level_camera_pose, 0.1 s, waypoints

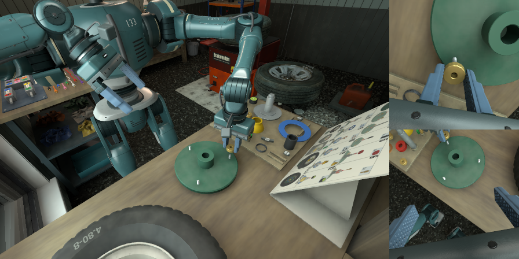R -173 235 418, 54 84 -2, -5 1 -100, 110. L 96 445 416, 0 100 0, -80 0 60, 29. Base. Camera 526, -4 66 75, 100 6 0
R457559354554584498495501400110 L524611354500600500420500560029 B500500500

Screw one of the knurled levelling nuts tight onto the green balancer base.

R457559354555584498495501400110 L524616354500600500421500561025 B499500500
